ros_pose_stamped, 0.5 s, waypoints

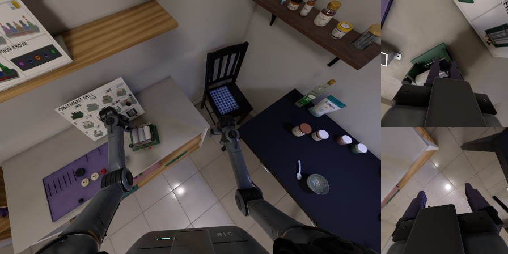R 468 -208 97, 0 0 -100, 0 -100 0, 94. L 546 406 112, 0 -1 -100, 90 -43 0, 25. Base. Camera 216 -4 921, 36 -2 -93, -6 -100 0
right_pose: {position: {x: 0.4684, y: -0.2082, z: 0.0974}, orientation: {x: -1.000, y: 0.000, z: 0.000, w: 0.000}}
right_gripper: {position: 0.0940}
left_pose: {position: {x: 0.5463, y: 0.4056, z: 0.1116}, orientation: {x: 0.845, y: 0.535, z: -0.004, w: 0.003}}
left_gripper: {position: 0.0245}
base: {forward: 0.0000, left: 0.0000, turn_left: 0.000}

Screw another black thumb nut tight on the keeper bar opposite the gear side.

right_pose: {position: {x: 0.4685, y: -0.2079, z: 0.0974}, orientation: {x: -1.000, y: 0.000, z: 0.000, w: 0.000}}
left_pose: {position: {x: 0.5465, y: 0.4059, z: 0.1105}, orientation: {x: 1.000, y: -0.031, z: -0.002, w: 0.001}}
left_gripper: {position: 0.0000}
base: {forward: 0.0000, left: 0.0001, turn_left: 0.000}
